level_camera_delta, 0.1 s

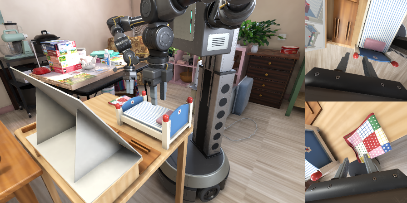R -153 418 955, -3 94 -34, -51 28 81, 44. L 14 272 548, 0 100 0, 63 0 78, 40. Base. Camera 491, -1 46 89, 100 3 0

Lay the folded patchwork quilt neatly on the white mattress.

R503502515486514499500 L500500500500500500500 B500500500
